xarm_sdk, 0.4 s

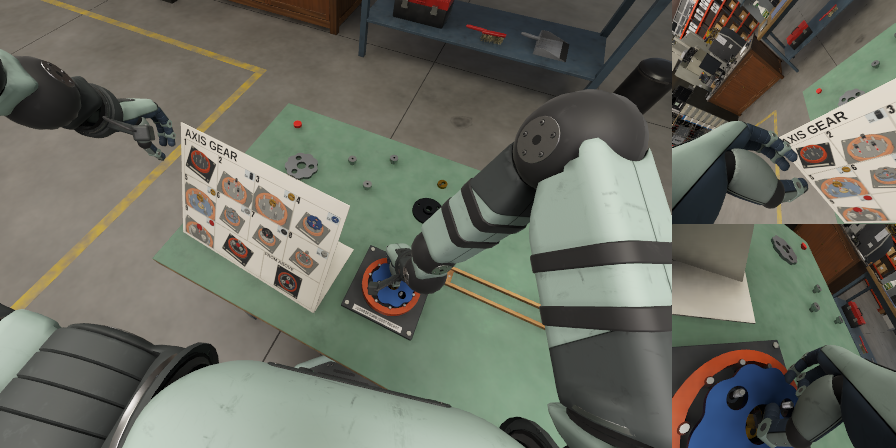R 395 -60 50, -12 -3 -99, 95 28 -12, 17, tips 14 18 92, 14 59 93, 5 38 53, -8 36 47. L 419 382 337, 0 0 -100, -99 -17 0, 18, tips 12 -23 105, 20 -54 105, 5 -54 105, -8 -34 55. Base. Head 12 60. Camera 120 16 717, 49 10 -87, 21 -98 0
right.set_servo_cartesian([394.7, -59.6, 49.6, -173.2, -0.5, 106.4])
right.set_gripper_position(181)
right.move_thumb(13.8, 18.4, 91.9)
right.move_index(13.8, 58.7, 92.6)
right.move_middle(5.4, 37.6, 52.8)
right.move_ring(-8.3, 36.0, 46.6)
left.set_servo_cartesian([419.4, 382.2, 337.5, -179.9, 0.0, -80.2])
left.set_gripper_position(191)
left.move_thumb(12.2, -23.5, 104.8)
left.move_index(20.1, -54.2, 105.2)
left.move_middle(5.1, -54.2, 104.8)
left.move_ring(-8.2, -33.9, 55.2)
base.move(0.0, 0.0, 0.0)
head.move(11.9, 60.0)

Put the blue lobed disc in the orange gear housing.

right.set_servo_cartesian([394.3, -59.6, 47.9, -173.1, -0.4, 105.9])
right.set_gripper_position(28)
right.move_thumb(14.1, 29.9, 86.1)
right.move_index(15.5, 47.6, 88.6)
right.move_middle(5.4, 37.6, 52.7)
right.move_ring(-8.2, 36.0, 46.5)
left.set_servo_cartesian([419.0, 382.6, 337.4, -179.9, 0.0, -80.2])
left.set_gripper_position(193)
left.move_thumb(12.2, -23.3, 104.9)
left.move_index(20.1, -54.7, 105.3)
left.move_middle(5.1, -54.2, 104.7)
left.move_ring(-8.2, -34.2, 55.0)
